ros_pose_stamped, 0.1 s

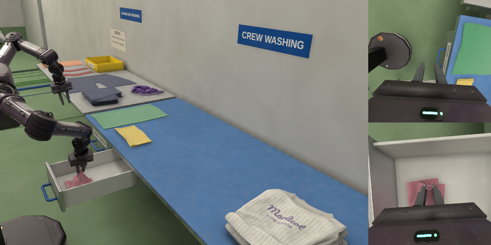R 344 -237 764, 0 37 -93, 100 0 0, 18. L 417 192 991, 14 0 -99, 99 -2 14, 25. Base. Camera -20 -1670 1629, 53 75 -39, 82 -57 2
right_pose: {position: {x: 0.3439, y: -0.2371, z: 0.7639}, orientation: {x: -0.695, y: -0.693, z: -0.136, w: 0.134}}
right_gripper: {position: 0.0179}
left_pose: {position: {x: 0.4168, y: 0.1922, z: 0.9914}, orientation: {x: 0.713, y: 0.697, z: 0.049, w: 0.050}}
left_gripper: {position: 0.0252}
base: {forward: 0.0000, left: 0.0000, turn_left: 0.000}

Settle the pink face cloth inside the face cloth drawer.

right_pose: {position: {x: 0.3440, y: -0.2379, z: 0.7667}, orientation: {x: -0.695, y: -0.693, z: -0.136, w: 0.134}}
right_gripper: {position: 0.0505}
left_pose: {position: {x: 0.4169, y: 0.1922, z: 0.9912}, orientation: {x: 0.713, y: 0.697, z: 0.050, w: 0.050}}
base: {forward: 0.0002, left: 0.0000, turn_left: 0.000}
